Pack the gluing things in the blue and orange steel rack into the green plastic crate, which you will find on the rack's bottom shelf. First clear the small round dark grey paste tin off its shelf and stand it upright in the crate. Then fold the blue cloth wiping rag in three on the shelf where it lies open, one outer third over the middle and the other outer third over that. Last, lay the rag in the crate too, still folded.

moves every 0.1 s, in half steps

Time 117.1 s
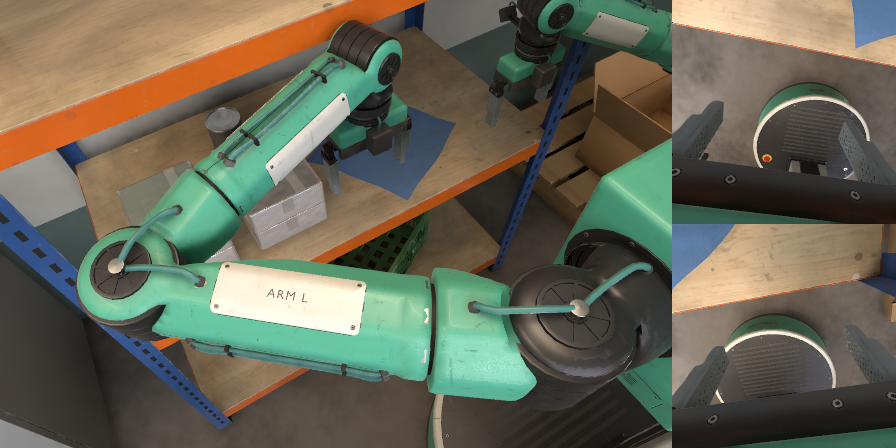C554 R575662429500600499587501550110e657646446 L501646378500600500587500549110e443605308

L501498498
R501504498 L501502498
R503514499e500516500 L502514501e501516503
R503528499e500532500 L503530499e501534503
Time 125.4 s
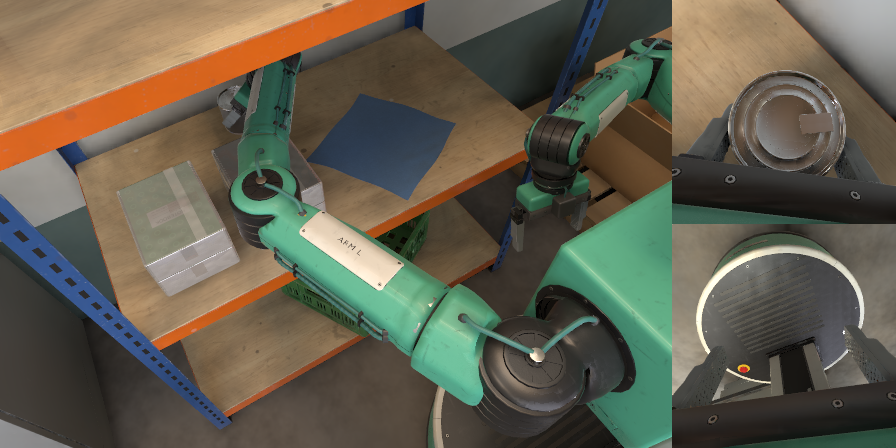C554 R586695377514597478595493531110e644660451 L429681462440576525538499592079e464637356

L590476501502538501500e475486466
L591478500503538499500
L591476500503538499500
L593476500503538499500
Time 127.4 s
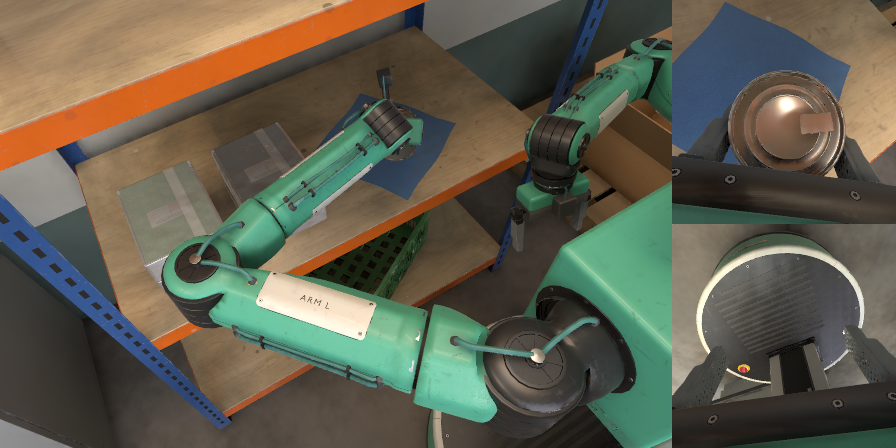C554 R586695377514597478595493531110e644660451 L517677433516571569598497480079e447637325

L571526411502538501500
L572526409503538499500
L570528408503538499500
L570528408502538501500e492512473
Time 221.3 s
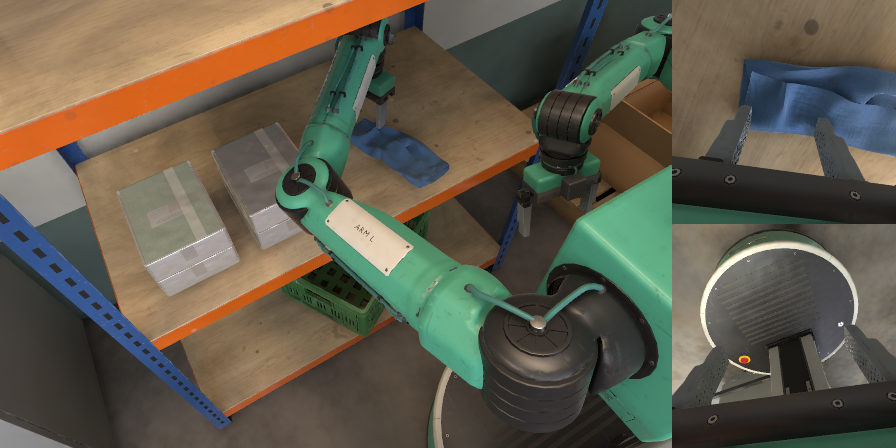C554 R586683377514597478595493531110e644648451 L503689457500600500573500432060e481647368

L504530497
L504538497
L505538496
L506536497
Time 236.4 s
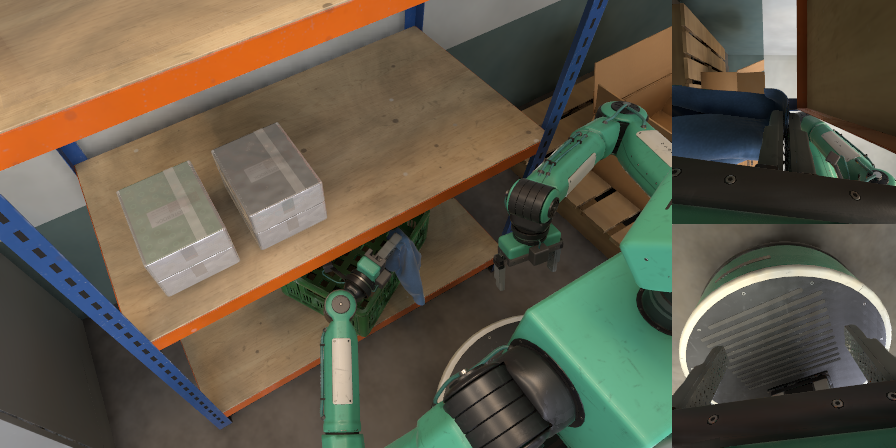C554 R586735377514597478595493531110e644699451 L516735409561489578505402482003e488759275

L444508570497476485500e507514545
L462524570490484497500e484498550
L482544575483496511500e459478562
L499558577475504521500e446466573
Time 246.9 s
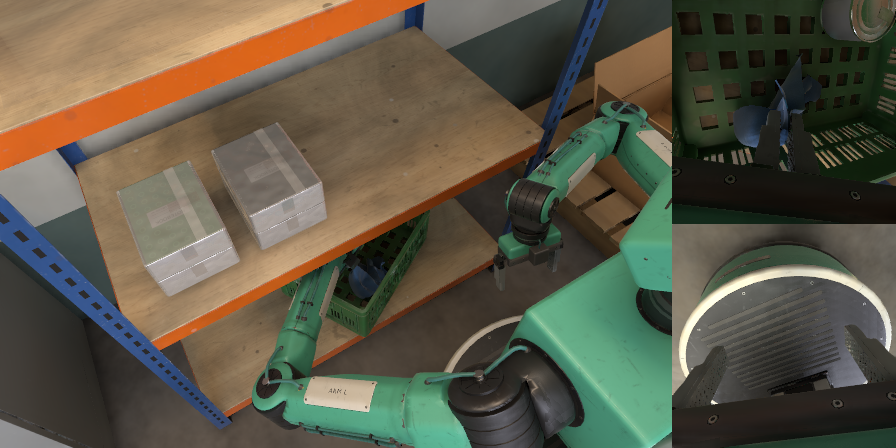C554 R586735377514597478595493531110e644699451 L488788423517592535563463568008e459728314

L526454494533510486500
L526452494535512485500
L526454494535512485500
L526452494533510486500
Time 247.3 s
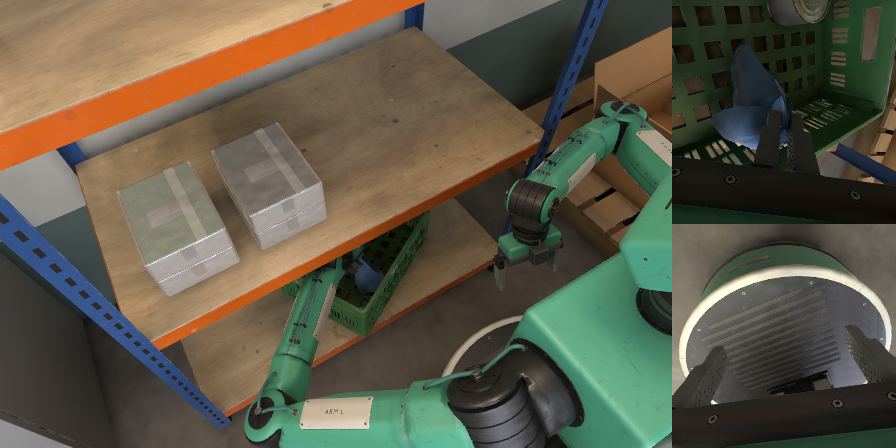C554 R586735377514597478595493531110e644699451 L493778421530578554563441550008e457729301

L527452492533510486500
L525450491533512486500
L525452491533512486500e498498462
L525452491533510486500
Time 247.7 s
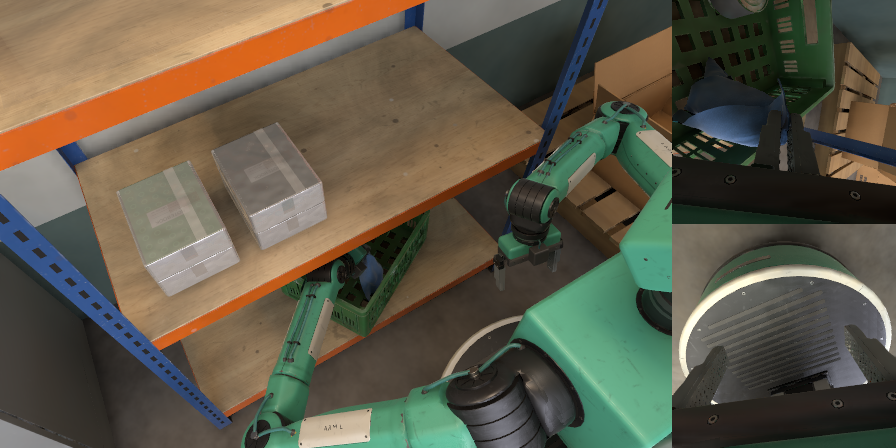C554 R586735377514597478595493531110e644699451 L498769420541562567560427532007e456729292

L525452491533510486500
L525450491534512484500
L526450489534512484500
L526452487534510487500
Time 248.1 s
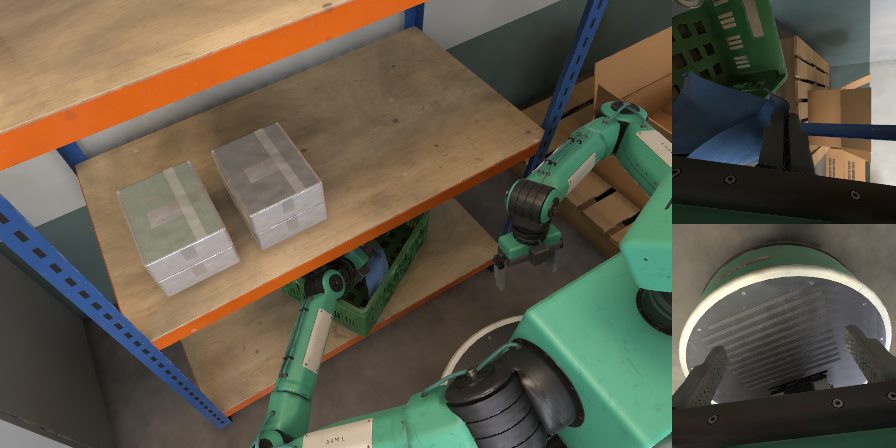C554 R586735377514597478595493531110e644699451 L504759418552540575553416508003e459732285

L526452487534510487500
L525454484533512486500
L527456480533512486500
L527460476533512490500
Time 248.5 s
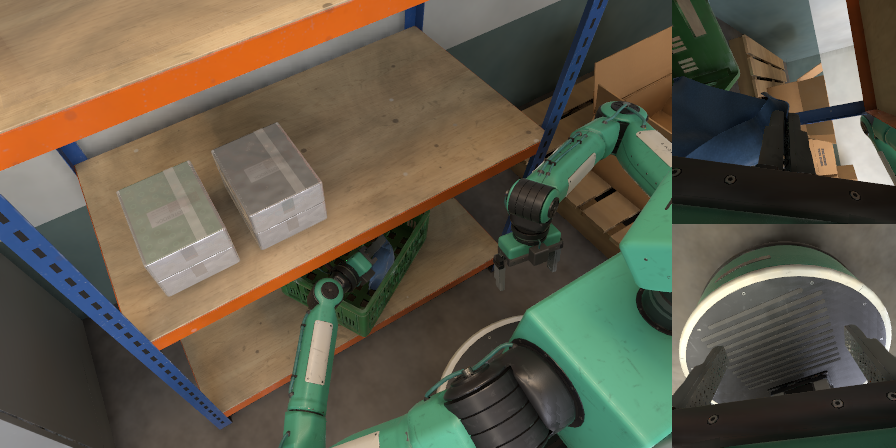C554 R586735377514597478595493531110e644699451 L510748414563512577543412480003e468743280

L530462471528512495500
L537466461518516510500e504502484
L543470450508520523500e470466484
L545476442504522530500
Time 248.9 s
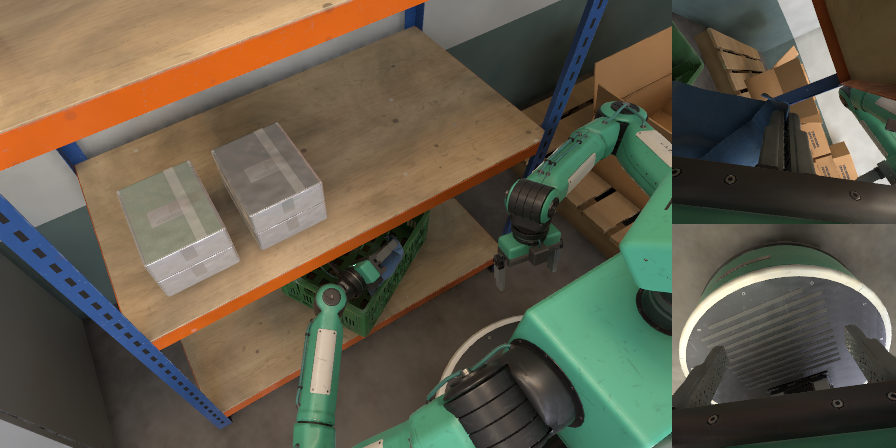C554 R586735377514597478595493531110e644699451 L516742408569504572542417464003e470745275

L546482436503522531500
L547486434503522531500
L543486437502522530500
L541484441502522530500
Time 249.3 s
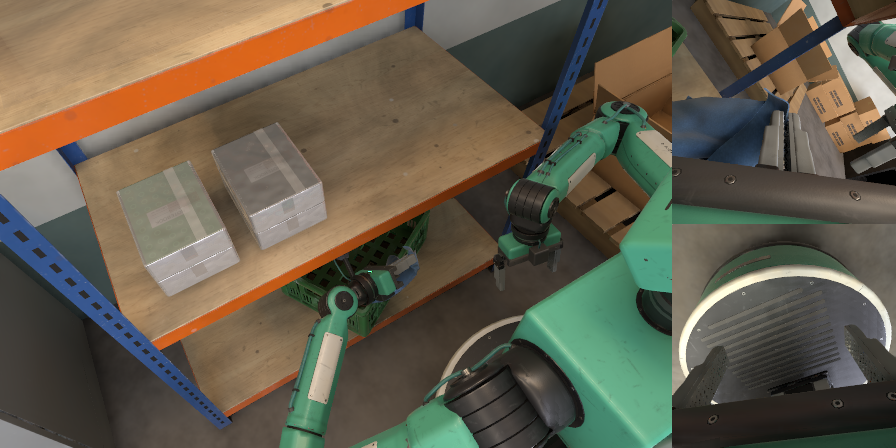C554 R586735377514597478595493531110e644699451 L527738393578522559555430453003e463735270

L538478448503522531500
L534472455503522531500
L528468461502522533500
L524464468501520532500
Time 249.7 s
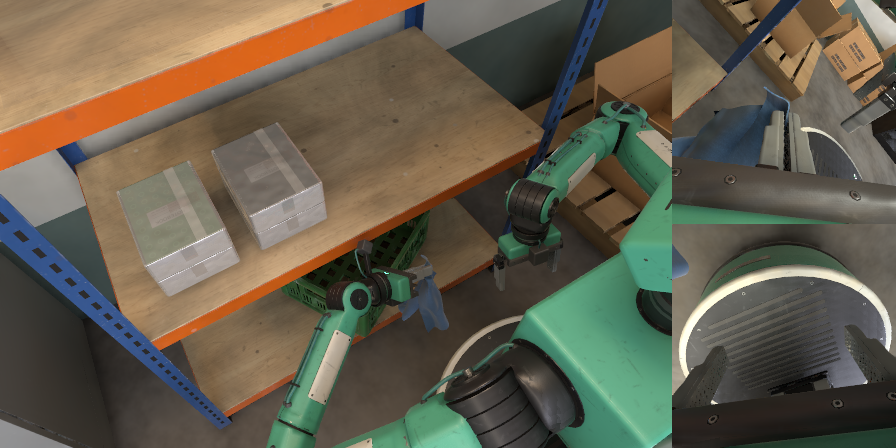C554 R586735377514597478595493531110e644699451 L534733383579539547561445443003e457726272

L520458477501518532500
L517452486500518534500
L513446493501518535500
L507440499501518535500
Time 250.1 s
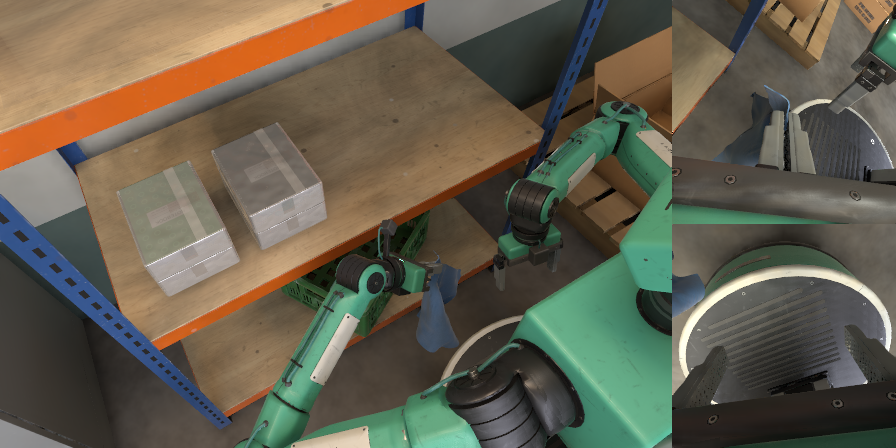C554 R586735377514597478595493531110e644699451 L537723379572558537565461435003e452720284

L504438505501516532500
L503438506501516532500
L503442506500516530500
L502454505500512525500
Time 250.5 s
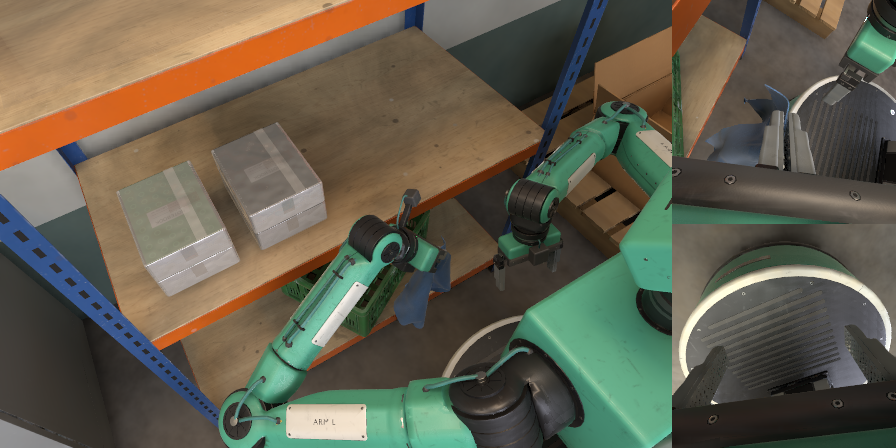C554 R586735377514597478595493531110e644699451 L537711381561574529564477427003e449713304

L500466504501508519500
L502482501501506510500
hold
L501498498500500500500
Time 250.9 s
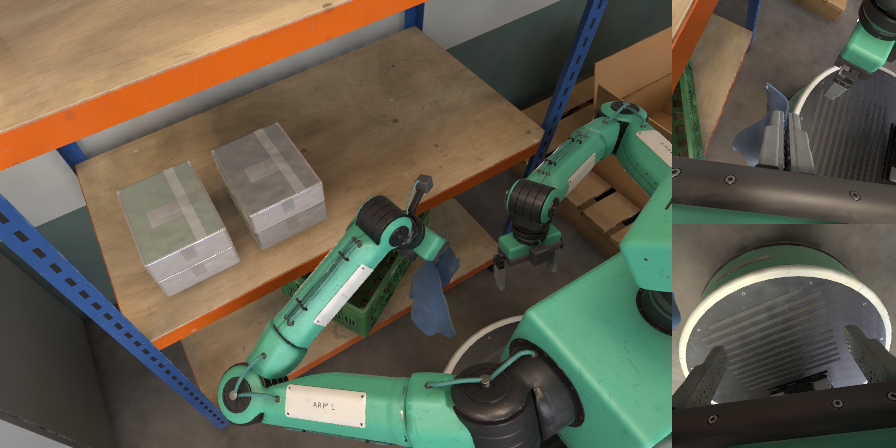C554 R586735377514597478595493531110e644699451 L537706381555579527562482424003e449709311

hold
hold
R503494499 L502494501e498492499
R503484499e502486501 L502484501e498482499
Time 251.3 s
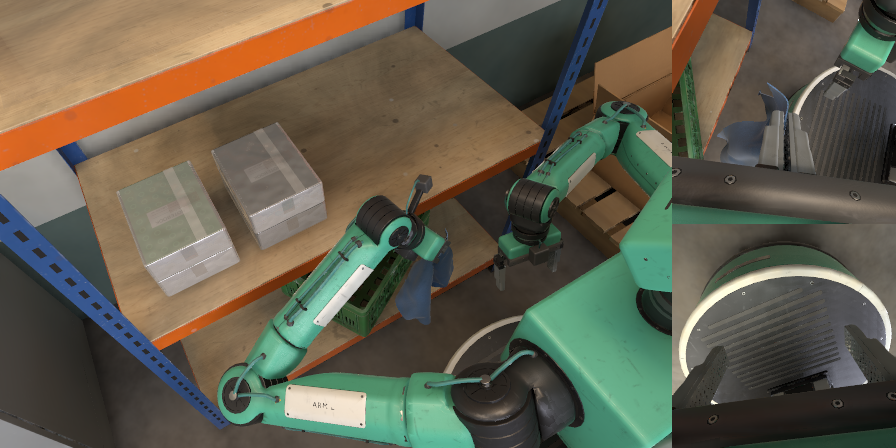C554 R586734377514597478595493531110e644699451 L537706381555579527563482424003e449708311

R500474500e502474501 L501474498e499474497
R500464500e500464500 L501464498e501466498
R501454498e500458500 L500454500e501458503
R501446498e499452502 L500444500e501454507
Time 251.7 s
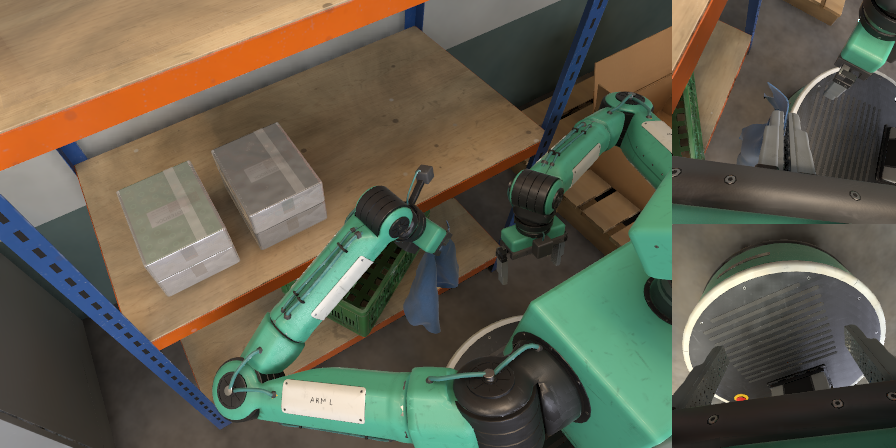C554 R586727377514597478595493531110e644692451 L537698381555579527563482424003e448701311

R501452498e500456500 L501450498e500456504
R500456500e502460501 L503456499e500458500
R502460501e503462499 L503460499e500460500
R501460498e503462499 L501460498e500462500
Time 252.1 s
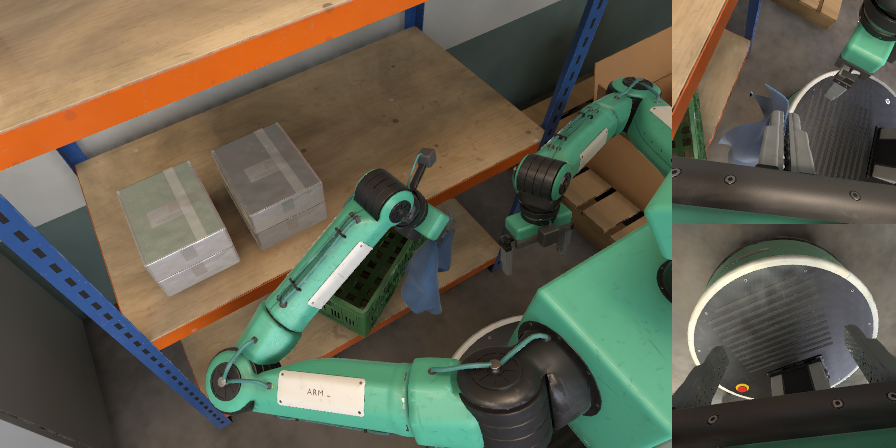C554 R586717377514597478595493531110e644682451 L537688381555579527563482424003e448691312

R501460498e500462500 L501458498e500462500
R501460498e502462501 L501458498e502462501
R502460501e503462499 L502460501e502462501
R503460499e503460499 L502460501e500460500
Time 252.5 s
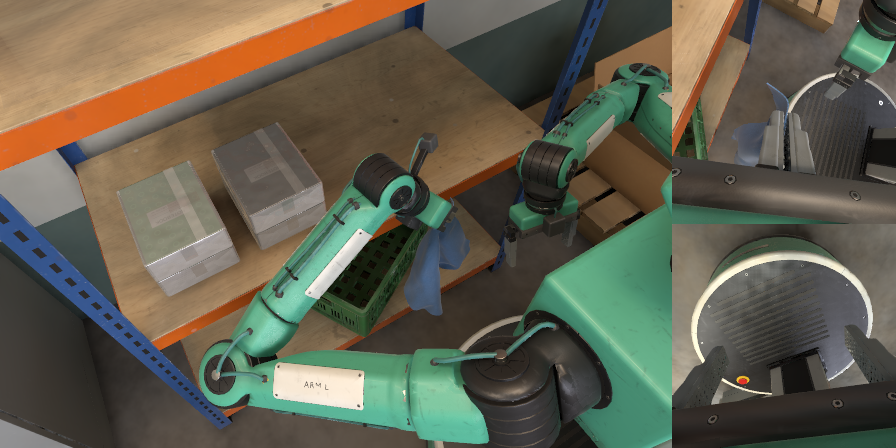C554 R586709377514597478595493531110e644674451 L537681381555579527563482424003e448683312

R501460498e503460499 L501460498e500460500
R501458498e500460500 L501458498e500462500
R500460500e503464499 L501460498e502464501
R500458500e503460499 L503456499e501460503
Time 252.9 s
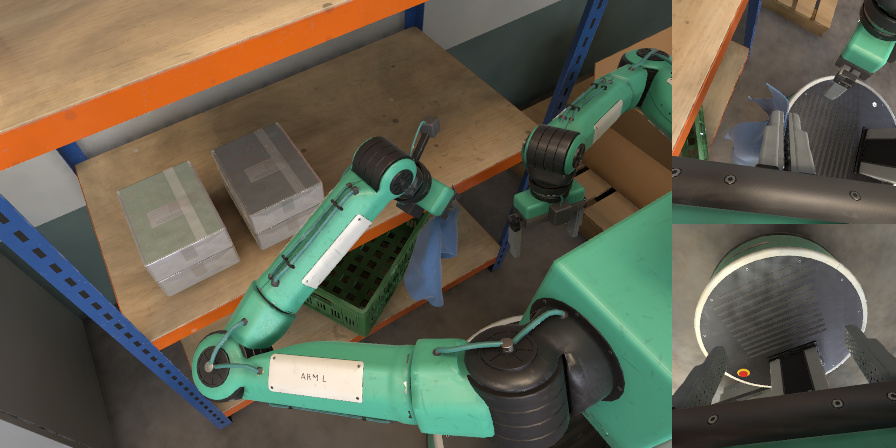C554 R586700377514597478595493531110e644665451 L537671381555579527563482424003e448674312

R501458498e503460499 L503456499e500458500
R503456499e502458501 L501454498e500456500
R503460499e503460499 L500460500e501462498
R500458500e503460499 L502458501e500460500
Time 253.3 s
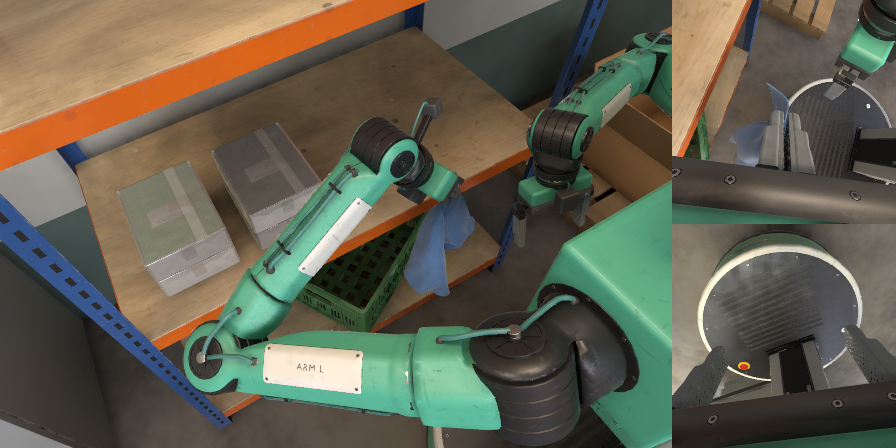C554 R586692377514597478595493531110e644656451 L537663381555579527563482424003e448665312

R500458500e503460499 L503458499e501458498
R501464498e503462499 L501464498e500460496
R503476499e503472499 L501476498e501472494
R503486499 L501486498
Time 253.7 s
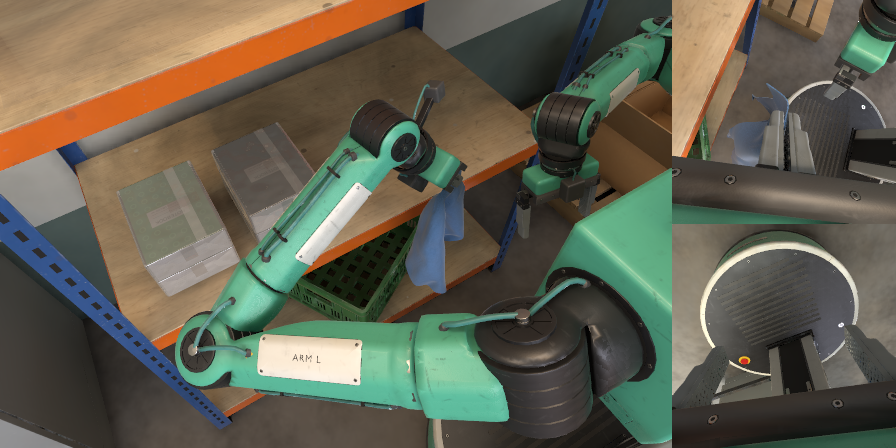C554 R586684377514597478595493531110e644648451 L537655381555579527563482424003e448657311

hold
hold
hold
hold
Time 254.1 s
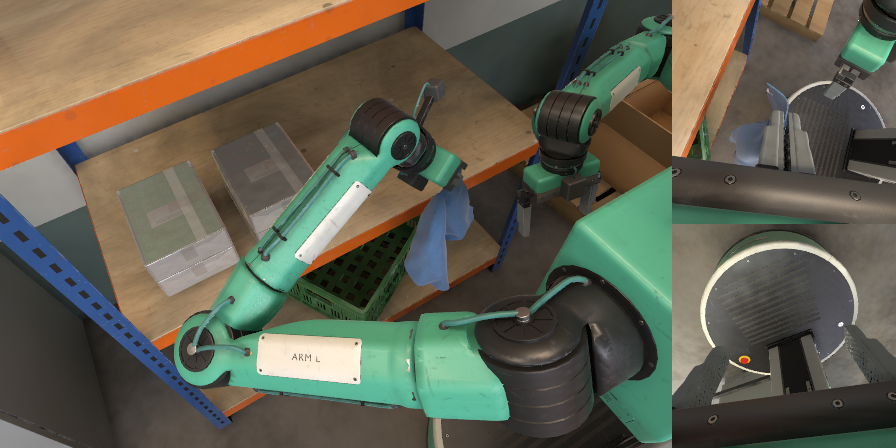C554 R586683377514597478595493531110e644648451 L537655381555579527563482424003e448657311

hold
hold
hold
hold
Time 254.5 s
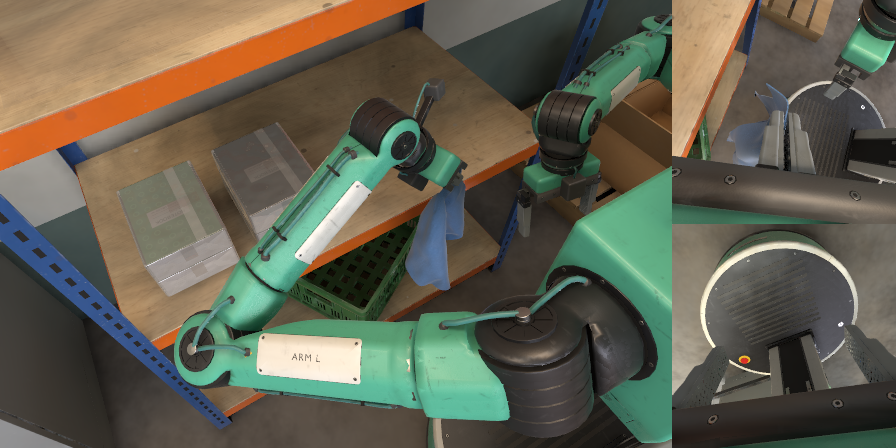C554 R586683377514597478595493531110e644648451 L537655381555579527563482424003e448657311

hold
hold
hold
hold
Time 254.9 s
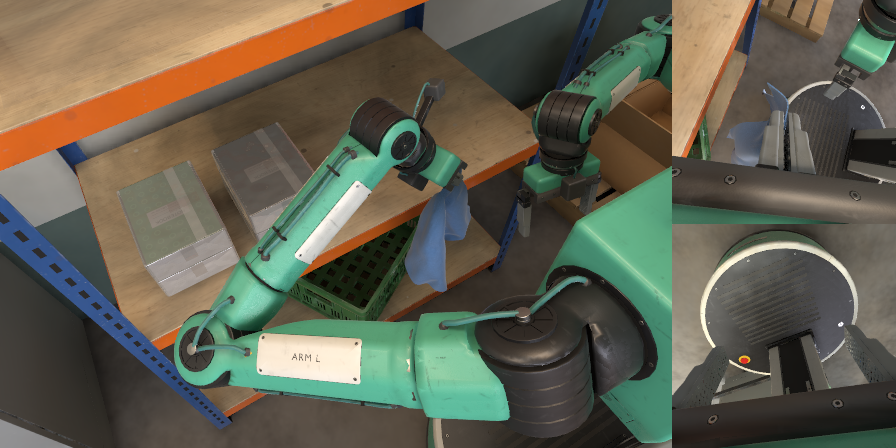C554 R586683377514597478595493531110e644648451 L537655381555579527563482424003e448657311

hold
hold
hold
R497508510503492506500
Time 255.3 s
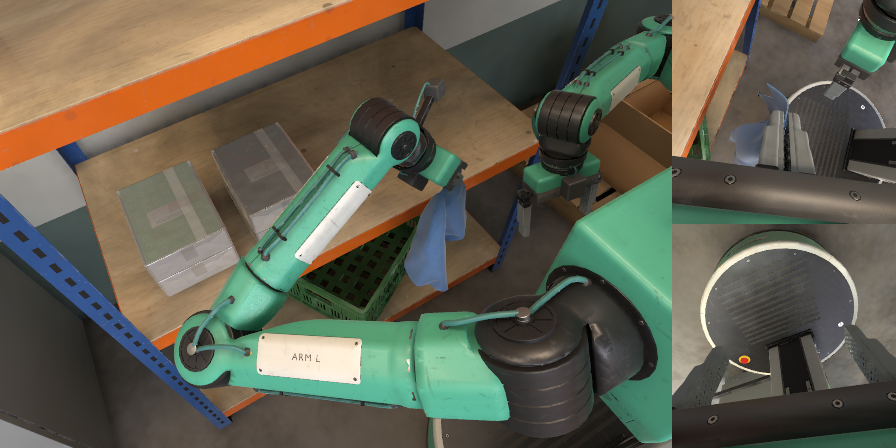C554 R586683377514597478595493531110e644648451 L537655381555579527563482424003e448657311

R494518524507486513500
R491526534508480518500
R490528540508474523500
R488532543508472523500
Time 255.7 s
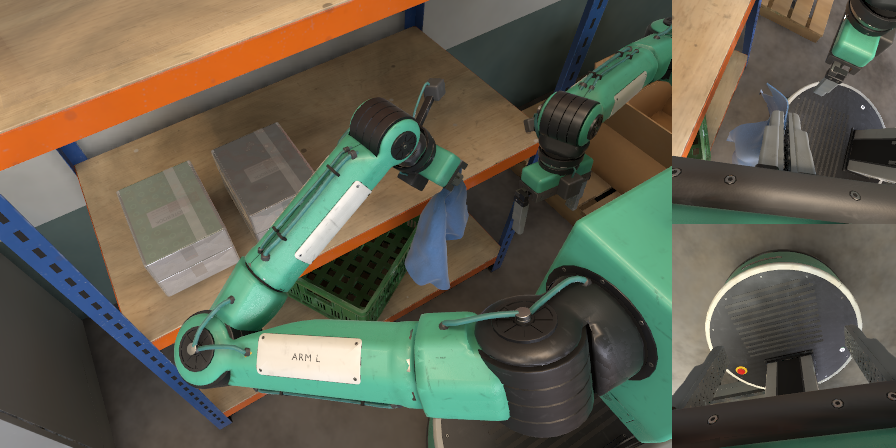C554 R584688383504599484590503544110e651650450 L537655381555579527563482424003e448657311

R488532543510472524500
R485532544509474525500
R486530542509474525500
R488530539510472524500
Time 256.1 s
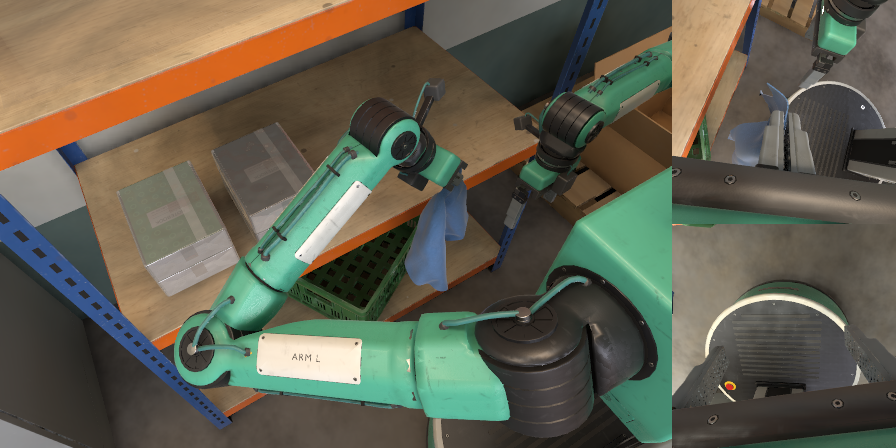C554 R581695392491599489579514559110e663652449 L537655381555579527563482424003e448657311

R489528537512472525500
R489524533510474524500
R491520529510474524500
R491518525510472524500
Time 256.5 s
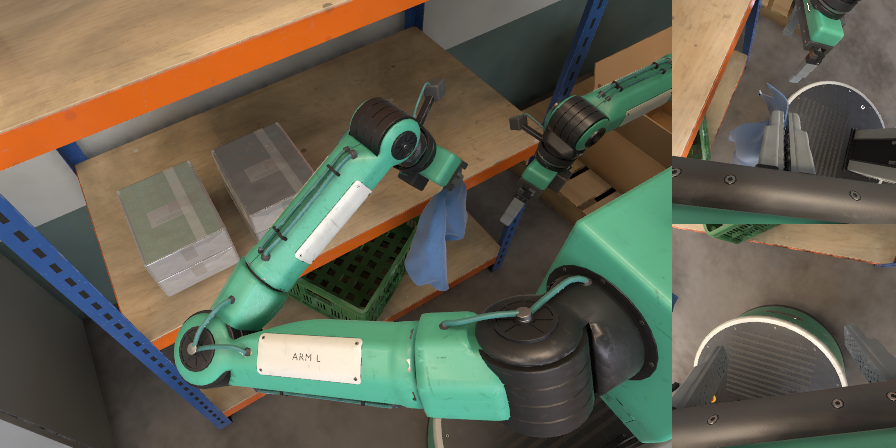C554 R578701400473596493560522577110e674654446 L537655381555579527563482424003e448657311

R493516521509472525492
R493512517509474525500
R495510513510474524488
R496506507510472524500
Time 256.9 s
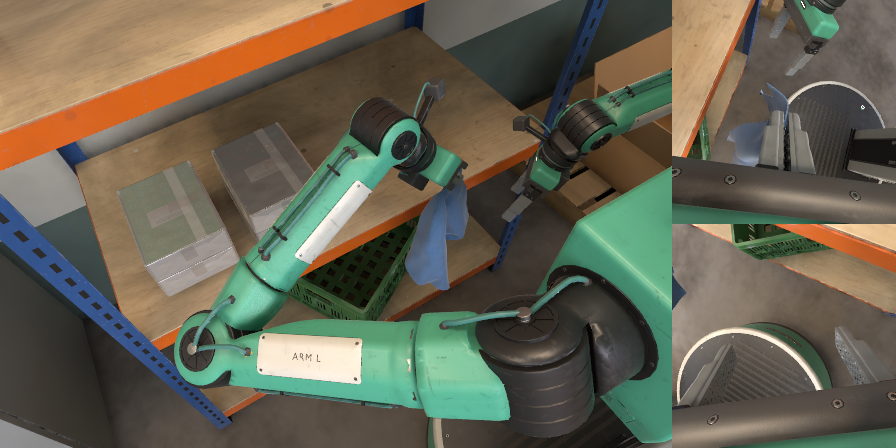C554 R576704405458590493539525589092e685655442 L537655381555579527563482424003e448657311

R498502504510472524490
R499498497509472525500
R501496494509474525491
R501494489510474524500
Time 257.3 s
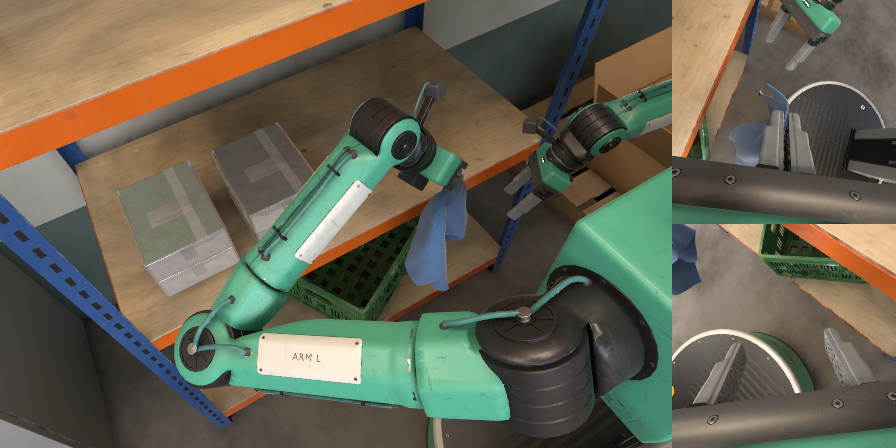C554 R576705405444582489515524596073e695654438 L537655381555579527563482424003e448657311

R502490488510472524490
R503488486509472525500e533480486
R504490484507472524491e530480487
R504490484508474523500
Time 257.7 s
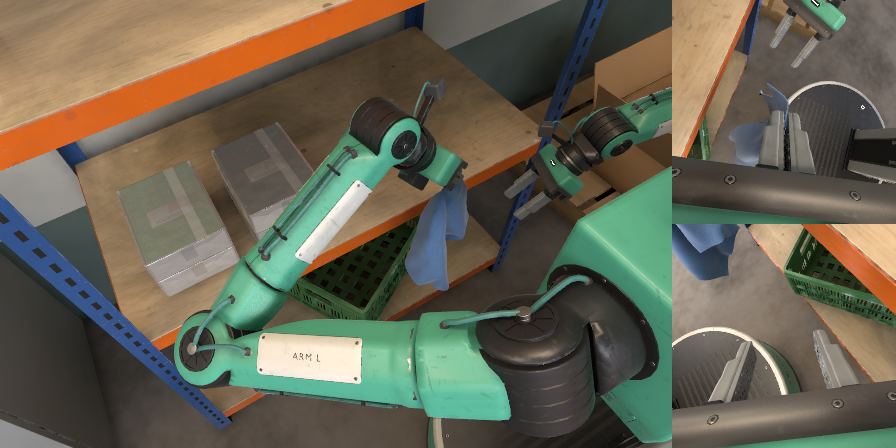C554 R576703402433572481491517598054e702651435 L537655381555579527563482424003e448656311

R505490487509476521496
R504492489507480517500
R503494490505486512500
R501494494503492506500
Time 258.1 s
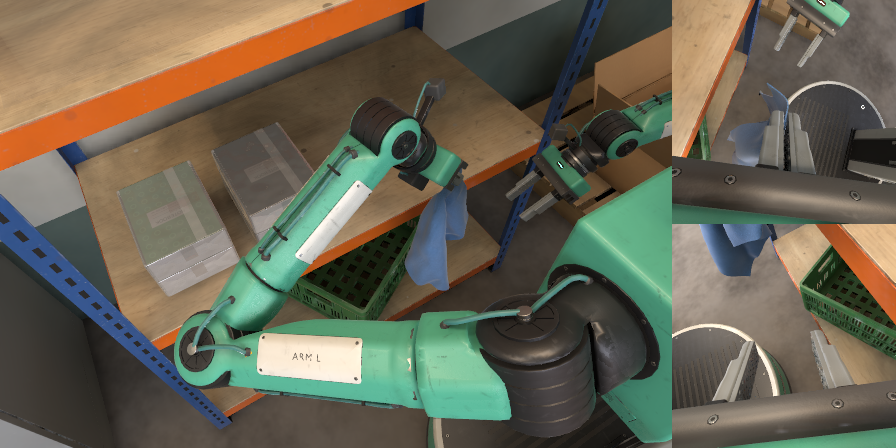C554 R577701400427564475476510596050e706649433 L537655381555579527563482424003e448656311

hold
hold
hold
L500498500505508503500
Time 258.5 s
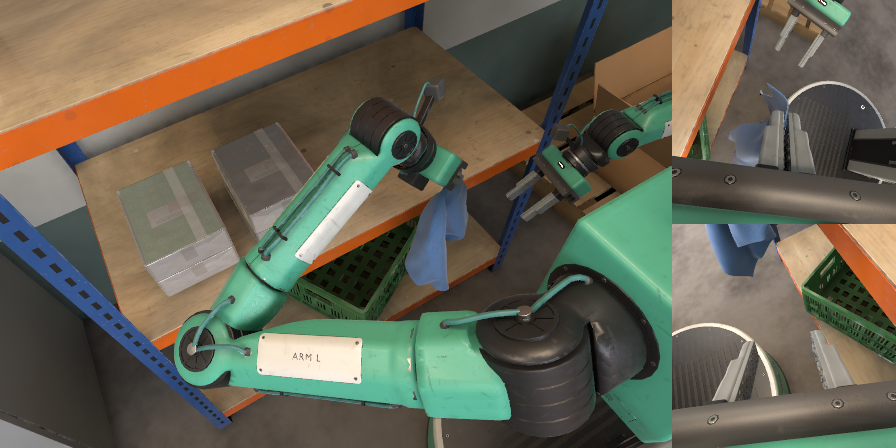C554 R577701400427563474474509596050e706649433 L537655381555579527563482424003e448656311

L497498501510516507500
L497498501513522509500
L497498501515524510500
L497496501517526511500
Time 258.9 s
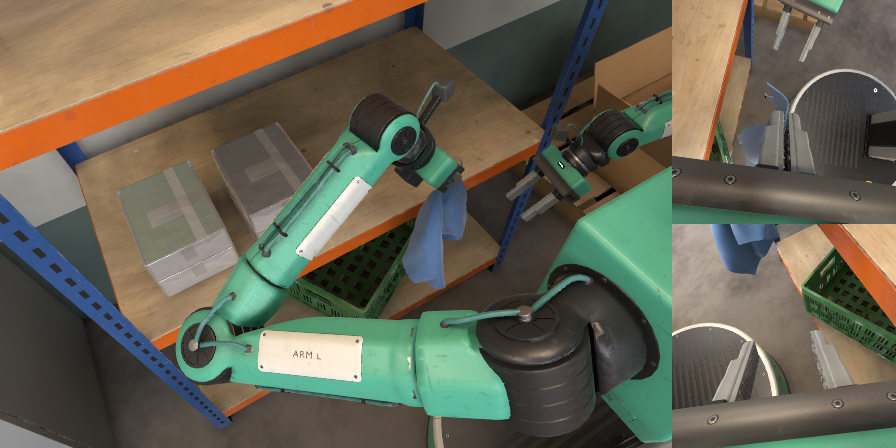C554 R577701400427563474474509596050e706649433 L537655382554580526552493415003e449657312

L497496501518528512500
L496496503518530512500
L496498503518528512500
L496498500518528512500
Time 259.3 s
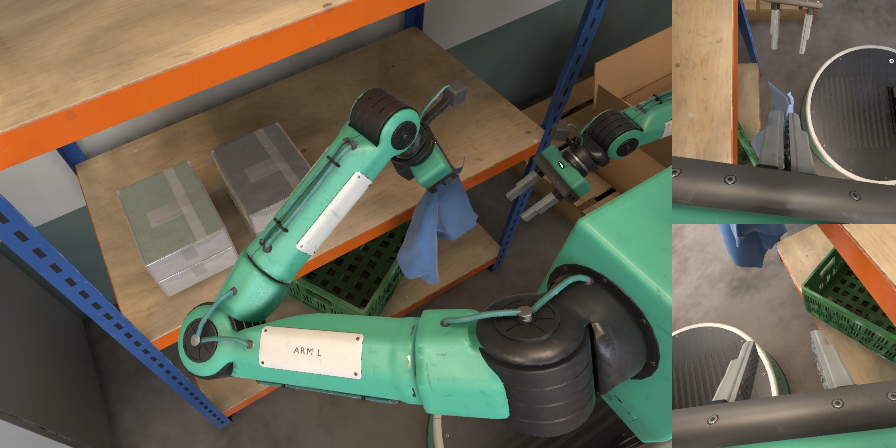C554 R577701400427563474474509596050e706649433 L536654382552581525530510405003e449657314

L496498500518528512500
L496496503518528512500
L496496503517528511500
L497496501517528511500
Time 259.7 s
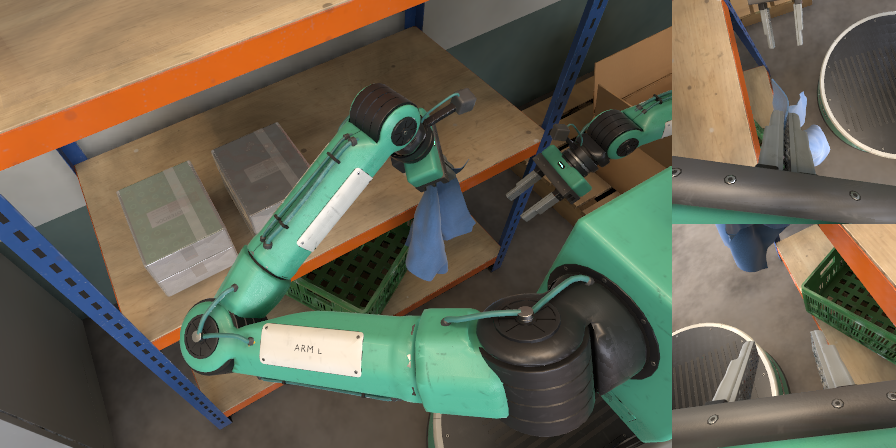C554 R577701400427563474474509596050e706649433 L535654383551583525508524403003e449656315

L496498500518528512500
L496498500518528512500
L497498501518530512500
L496496503518530512500
